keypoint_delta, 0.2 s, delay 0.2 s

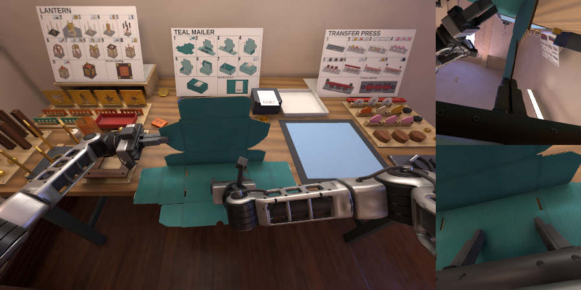R 36 498 297, -6 68 73, 100 0 8, 88. L -155 378 368, 99 -7 7, -7 2 100, 2. Base. Head 3 48. Camera 1336, 0 74 67, 100 0 0

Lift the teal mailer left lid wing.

R500489533506548440506549439 L502503535493522527497508540 B500500500 E501500
